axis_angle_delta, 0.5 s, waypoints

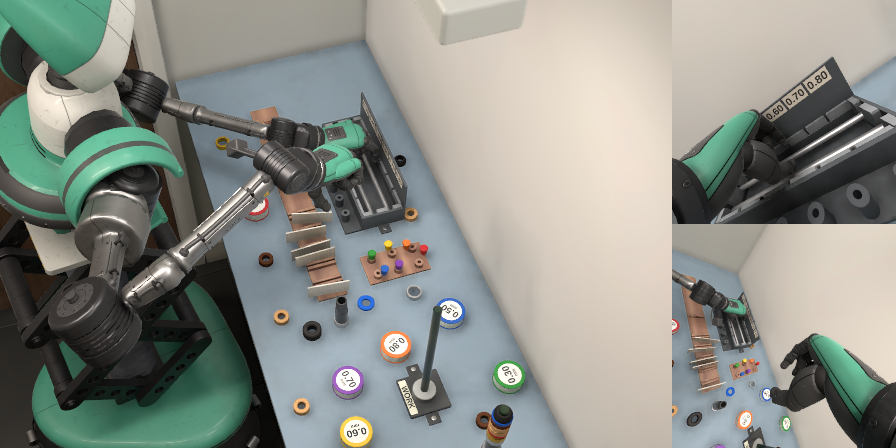R 349 -359 373, 16 -7 -99, 86 51 10, 20, tips 15 21 124, 15 69 125, 6 44 74, -9 41 66, -22 39 59. L 576 -86 43, 44 -10 -89, -88 17 -45, 11, tips 14 -28 125, 15 -64 125, 7 -44 68, -10 -39 62, -22 -41 56. Base. Camera -88 -1178 1540, 28 52 -80, 88 -48 0

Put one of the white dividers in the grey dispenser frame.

right position: 0.2 2.4 -3.6; rotation: -0.19 -0.24 0.95 22.2; gripper: 0.7; thumb: 0.0 0.8 0.0; index: 0.0 -0.8 0.0; middle: 0.0 0.0 0.1; ring: -0.1 0.0 0.0; little: 0.0 0.0 0.0
left position: -0.9 -0.3 6.4; gripper: 0.7; thumb: 0.1 -0.3 0.0; index: 0.0 0.1 0.0; middle: -0.1 0.0 0.3; ring: 0.0 -0.1 0.4; little: 0.1 0.2 0.4
base: 0.0 0.0 0.0
